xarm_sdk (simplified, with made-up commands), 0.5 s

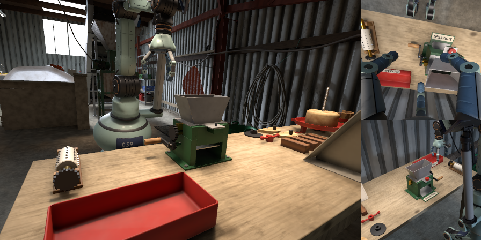R 331 45 312, 1 -1 -100, 35 94 0, 95, tips 0 -60 146, 46 27 147, -46 27 147. Base. Camera 996 -246 314, -85 48 -22, 49 87 5
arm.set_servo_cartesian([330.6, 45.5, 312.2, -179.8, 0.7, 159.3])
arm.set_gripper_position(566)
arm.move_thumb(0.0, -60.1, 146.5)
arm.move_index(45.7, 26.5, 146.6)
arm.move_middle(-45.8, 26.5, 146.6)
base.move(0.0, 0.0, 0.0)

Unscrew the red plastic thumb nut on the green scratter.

arm.set_servo_cartesian([305.1, 124.6, 308.0, -180.2, 0.3, 148.4])
arm.set_gripper_position(376)
arm.move_thumb(0.0, -42.4, 146.5)
arm.move_index(33.1, 18.5, 146.6)
arm.move_middle(-33.1, 18.5, 146.6)
